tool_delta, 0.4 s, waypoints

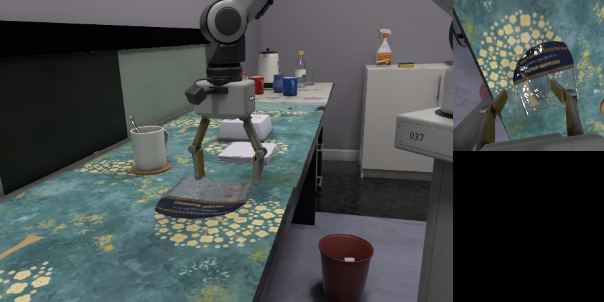R -9 247 673, -1 100 0, -93 -1 36, 105. Camera 300, -1 28 96, 100 4 0

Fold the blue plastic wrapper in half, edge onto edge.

R503495505502500491501
